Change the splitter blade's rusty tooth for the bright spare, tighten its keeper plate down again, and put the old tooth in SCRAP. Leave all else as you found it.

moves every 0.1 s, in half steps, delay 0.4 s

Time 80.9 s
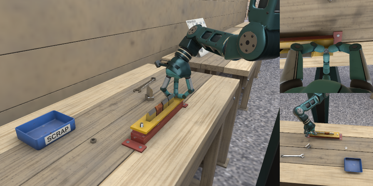C523 R540589440500600501588500547013t500485636i513508635m487507635e579525385

R499500498500606500500t500501501i499500501m499500501
R499500498501602502500t500502499i498499499m502499499
R500500500503598501500t500505498i495497497m505497497
R500500500502576499500t500505497i493496495m507496496
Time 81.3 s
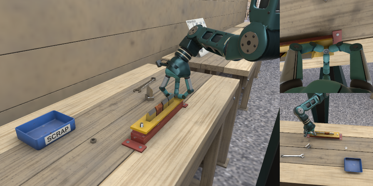C523 R540589440500600500598500522017t500483636i515508636m486508636e580525384

R500498500503542501500
R500498500501518502500t500503499i496497498m504498498
Rt500502499i497498499m502499499
hold
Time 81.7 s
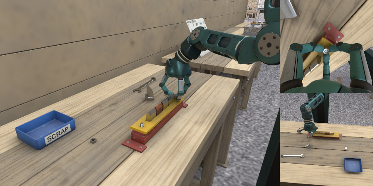C523 R540589440500600500587500451014t500484635i514508635m487507635e585524373

hold
R500500500501460497500t500501499i498499499m502499499
R500502500501420497500m501499499
R500500500500400500500
R500500500500394500500m502499499
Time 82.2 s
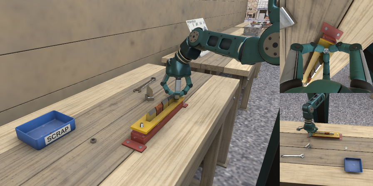C523 R540588440499600500580501440013t500485636i513508636m487507635e587524372

R500500500500392500500t500502499i497498498m503498498
R500500500500394500500
R498500501498424501500t500501499i499499499m501499499
R498500501497466499500t500499500i501500500m499500500
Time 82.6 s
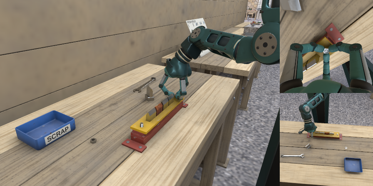C523 R540588440500600501598500483014t500484635i513508636m487507635e583524376

R500500500499524498500t500498500i501501500m499501500
R500502500500574500500t500498500i502501500m498501500
R499502498500600500500t500497500i503501500m498501500
R501500497500608500500t500501501i499500501m499501501
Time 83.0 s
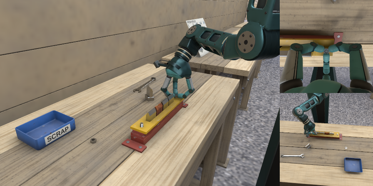C523 R540589440499600501586500551014t500485635i513508636m487507635e579525387

R500498500500604500500t500502500i498499499m501499500
R500500500503598501500t500504499i495497498m504497498
R500500500503576501500t500505497i493496495m507496496
R499500498501542502500
